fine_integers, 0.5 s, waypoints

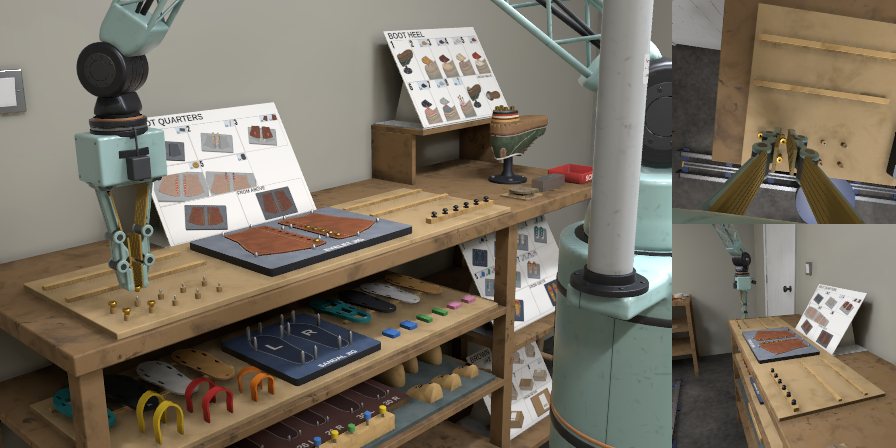R 701 438 65, 0 0 -100, -1 -100 0, 12. Camera -433 1061 477, 69 -67 -26, -70 -71 -2
70064,43783,6470,31414,-87,40,1245

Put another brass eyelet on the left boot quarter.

70625,34916,10109,31418,-89,4,673
